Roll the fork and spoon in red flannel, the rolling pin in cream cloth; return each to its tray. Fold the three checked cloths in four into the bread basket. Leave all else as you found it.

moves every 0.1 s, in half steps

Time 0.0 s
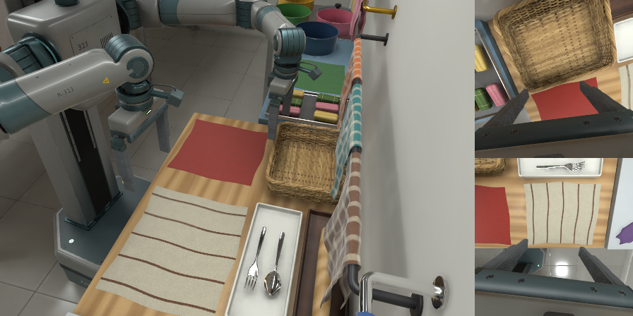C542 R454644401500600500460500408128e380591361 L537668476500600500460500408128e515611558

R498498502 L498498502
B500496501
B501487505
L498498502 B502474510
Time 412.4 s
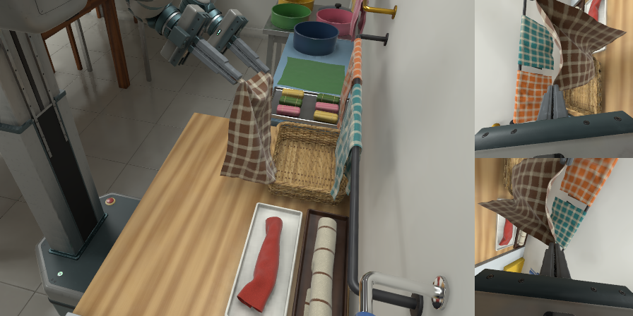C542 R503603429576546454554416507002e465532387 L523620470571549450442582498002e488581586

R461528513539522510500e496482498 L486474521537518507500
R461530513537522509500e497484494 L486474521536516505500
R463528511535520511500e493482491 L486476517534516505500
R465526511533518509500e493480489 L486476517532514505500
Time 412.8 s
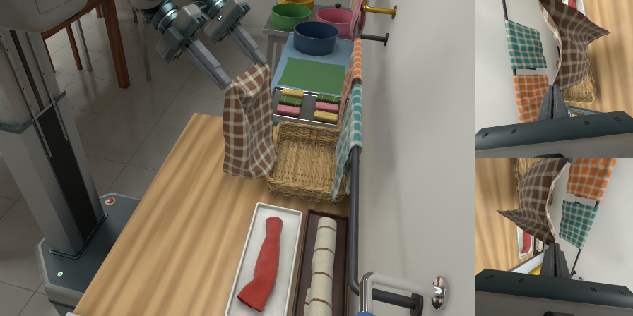C542 R497608431567560457558421482002e464528387 L521616474565561455441578521002e492567587

R469522509529516509500e491490485 L487480515530512505500
R473518508525514508500 L489480513526510504500
R477516506521512508500 L491484509520508504500
R481512506518510506500 L493486507516506503500
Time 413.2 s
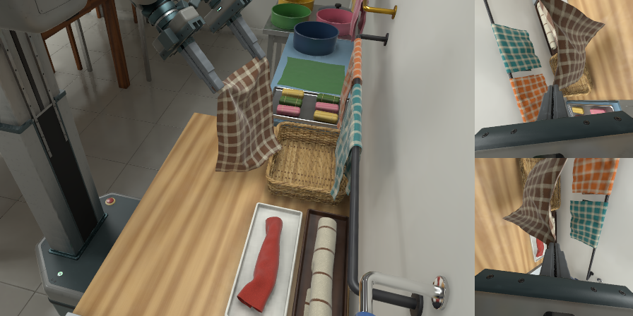C542 R492612432561569461560428465002e463528384 L519613476560569461440572535002e495558585

R488506503
hold
hold
hold
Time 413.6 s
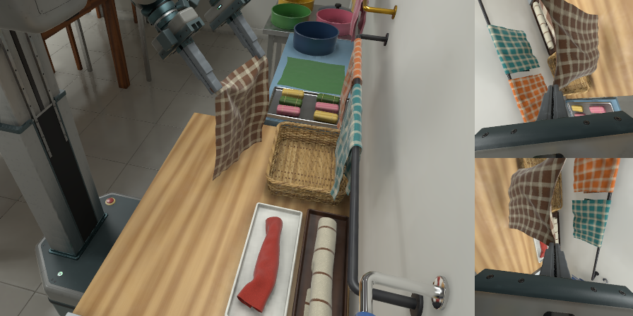C542 R492612433560571462560429462002e462529383 L519612476560571462440571538002e495555584

hold
hold
R496500498 L496498496
hold
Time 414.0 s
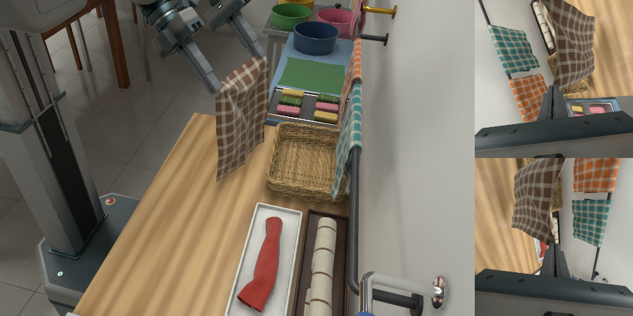C542 R492612433560571462560429462002e462529383 L519612476560571462440571538002e495555584

hold
hold
hold
L496498500500502500500
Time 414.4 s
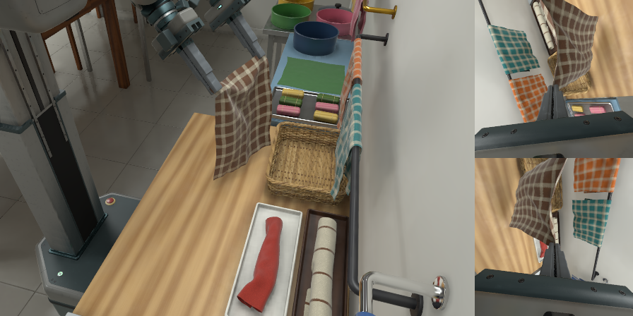C542 R491612433560571462560429462002e462529383 L519612476560571462440571538002e496556584

hold
hold
hold
hold
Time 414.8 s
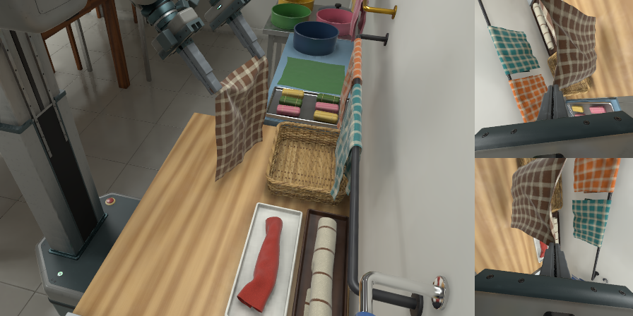C542 R491612433560571462560429462002e462529383 L519612476559571461440571538002e495555584

hold
hold
hold
hold
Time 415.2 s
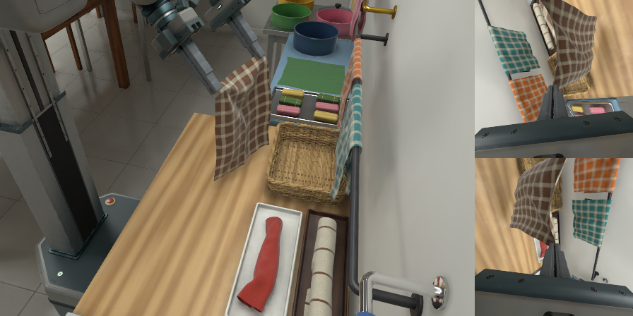C542 R491612433560571462560429462002e462529383 L519612476559571461440571538002e495555584

hold
hold
hold
hold
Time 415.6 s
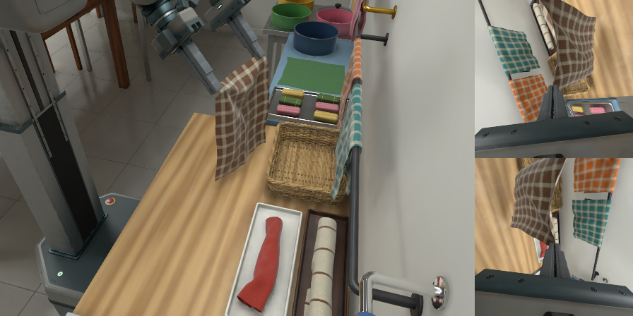C542 R491612433560571462560429462002e462529383 L519612476559571461440571538002e495555584

hold
hold
R488500505504506502500 L496498500504504502500
R479500512505512507500 L494500499507510507500
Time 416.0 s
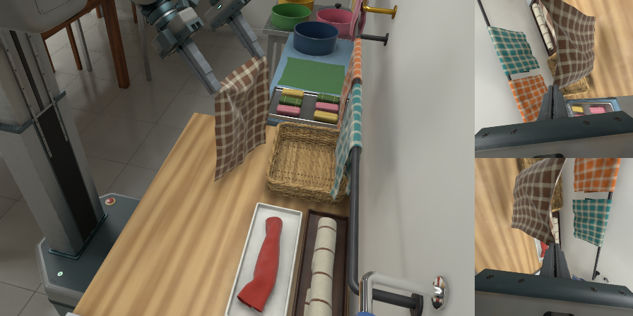C542 R491612433558572462560430460002e462529383 L519612476558572462440570540002e495555584

R468502521509518511500e510490525 L492500499509516509500
R463502529511520513500e511476531 L492502499511522511500
R459502534513524513500e513476537 L490504501513526513500e497460512
R454504538515526515500e511478535 L488504501515528515500
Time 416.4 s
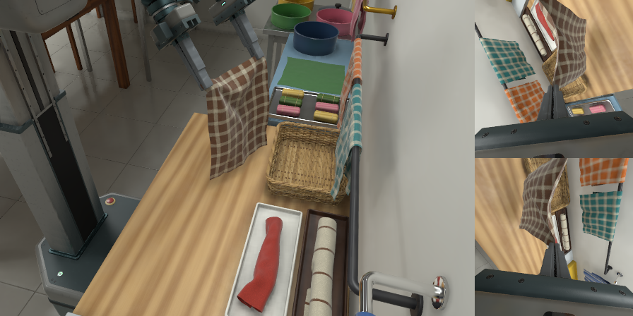C542 R485613438548578460559437449002e464527388 L518613476548578460442563552002e495550586

R452504540517530516500e511476539 L488504501517530516500
R450504544519532516500e509488533 L486504501517532516500
R448504547519534516500e510502525 L486502501519532516500
R447506549519534516500 L486504501519534516500
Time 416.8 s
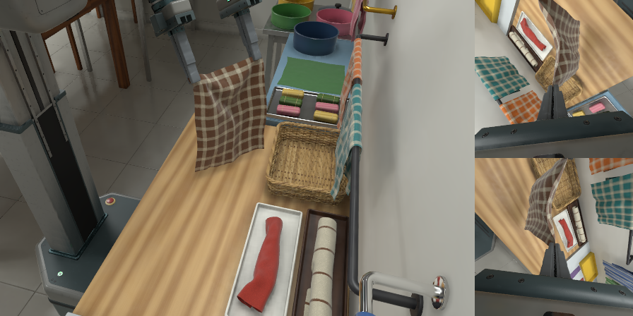C542 R477614446533586460552449432002e466524395 L516614477533586461448551568002e495543587

R447506551519536514500 L486502501519534516500
R449506552519536514500 L486504503519536514500
R451506552519534512500 L484502503519536512500
R455504552519534512500 L486502503517534510500
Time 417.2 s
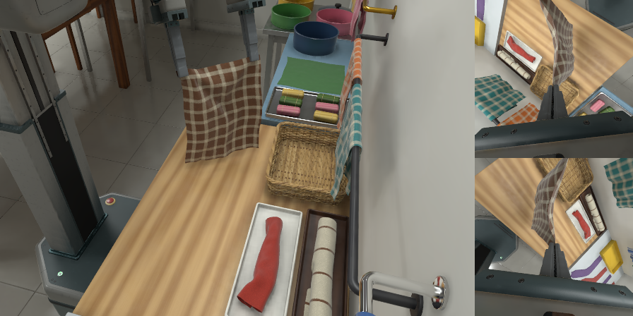C542 R468615455518592465540461417002e468529398 L514615477518592465460539583002e496538584

R457504552519534510500 L486504503517532510500
R461504553517532508500 L486504503517532508500
R465506555518534506500 L484504503518534506500e511486467
R469506559518536504500 L482504504518536504500e511486465
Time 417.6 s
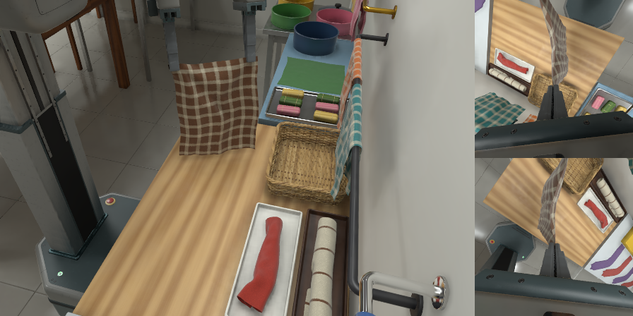C542 R462616465507596472524471407002e470533402 L512616478507596472476528593002e498536580

R468504563518538502500 L480504504518540502500e511488463
R470506570518540500500 L476506502518542500500e512492461
R471506572520542500500 L476506502518542500500e509490463
R473506572520542500500 L474506502518542500500
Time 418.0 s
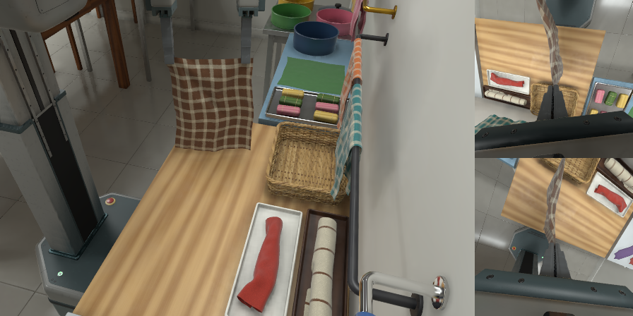C542 R458618477501598482500482402002e471537407 L509618479501598482500518598002e499533574

R474508568518540500500 L474506500518538500500
R478506562516536499500 L474506496516536499500
R481510553514530499500 L476508494514530499500
R486510541512524499500 L481510492510524499500
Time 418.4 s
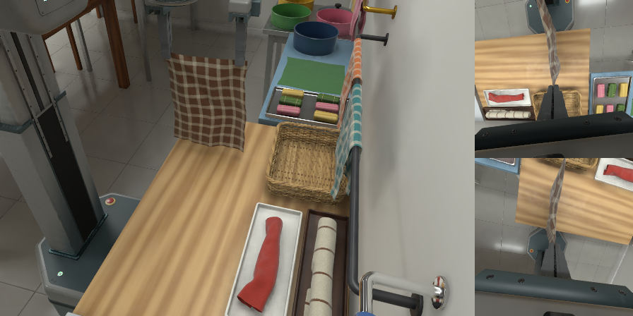C542 R454619487498600491480491403002e472542411 L505619478498600491520509597002e501532567

R490512523 L485512489506514499500
R491516509504508498500e498534496 L486516483504508498500
R489524489 L486524475
R486532473 L485530467
